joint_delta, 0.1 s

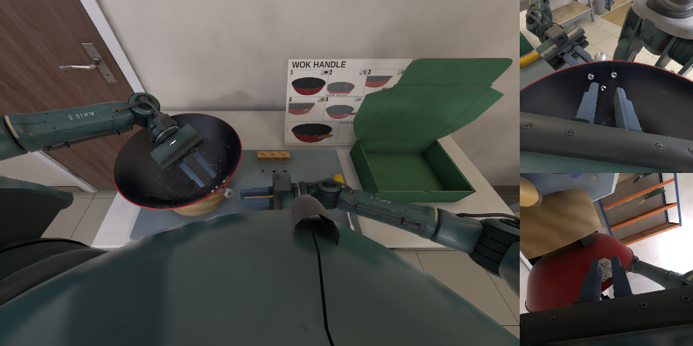R joints 49 31 -91 98 -21 32 75, 309 99 937, -22 97 -6, -97 -21 13, 16. L joints 61 70 -79 106 -44 75 -114, 320 196 982, -40 -75 -53, -76 59 -26, 24. Torso joints 448. Base. Head 12 55. Camera 100 15 1365, 56 12 -82, 21 -98 0

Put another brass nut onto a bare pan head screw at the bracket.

R585477460448442582476504 L531511465511512488793500 B500500500
